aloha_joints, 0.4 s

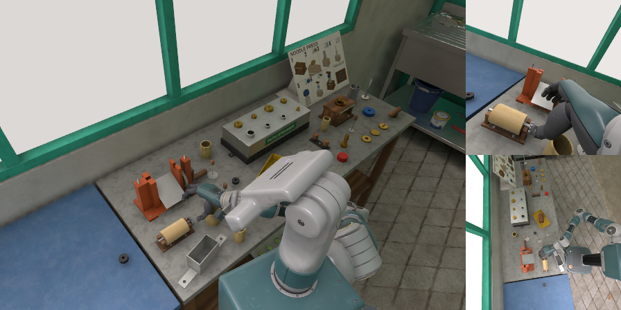R joints 31 42 -53 124 13 -48 64, 510 10 119, 29 46 -84, 89 20 42, 67, tips 15 6 124, 21 88 125, 4 88 125, -13 89 122, -28 91 109. Torso joints 672. Base. Camera -123 232 1005, 62 -36 -69, -47 -88 3
[0.544, 0.742, -0.925, 2.160, 0.234, -0.837, 1.116, 0.70, 0.015, 0.006, 0.124, 0.021, 0.088, 0.125, 0.004, 0.088, 0.125, -0.013, 0.089, 0.122, -0.028, 0.091, 0.109, 0.672, 0.000, 0.000, 0.000]

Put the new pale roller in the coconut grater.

[0.462, 0.540, -0.987, 2.087, -0.021, -0.847, 1.159, 0.70, 0.015, 0.006, 0.124, 0.021, 0.088, 0.125, 0.004, 0.087, 0.125, -0.013, 0.089, 0.122, -0.028, 0.091, 0.109, 0.673, 0.000, 0.000, 0.000]
